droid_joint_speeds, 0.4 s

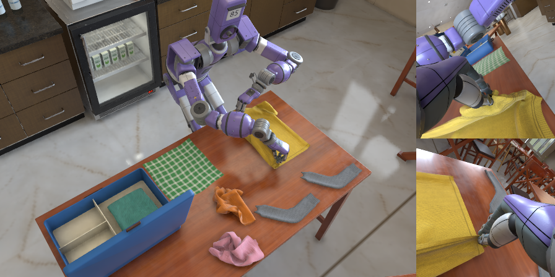R joints 114 24 -67 61 77 -62 -10, 714 -83 64, 2 1 -100, 75 66 2, 0, tips 15 37 125, 20 49 125, 4 47 126, -13 47 122. L joints 99 41 -66 130 77 -48 -1, 395 -61 93, 5 -35 -93, -11 93 -36, 0, tips 15 -38 126, 22 -53 126, 4 -52 127, -13 -47 122. Torso joints 261. Base. Camera 1343 -1045 1486, -49 41 -77, 61 79 3

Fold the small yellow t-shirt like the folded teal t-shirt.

[-0.05, -0.07, -0.06, 0.04, -0.18, 0.09, 0.29, 1.00, 0.000, 0.000, 0.000, 0.000, 0.000, 0.000, 0.000, 0.000, 0.000, 0.000, 0.000, 0.000, -0.34, 0.38, 0.06, 0.08, 0.18, 0.40, -0.45, 1.00, 0.000, 0.000, 0.000, 0.000, 0.000, 0.000, 0.000, 0.000, 0.000, 0.000, 0.000, 0.000, 0.000, 0.000, 0.000, 0.000]
